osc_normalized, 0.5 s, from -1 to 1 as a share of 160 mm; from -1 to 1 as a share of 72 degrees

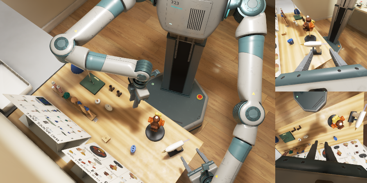R 473 -140 278, 14 -15 -98, 75 66 0, 30. L 602 192 149, -62 -46 -64, -70 70 17, 73. Base. Camera 978 92 1423, -44 -18 -88, -32 95 -3

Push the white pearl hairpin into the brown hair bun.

done
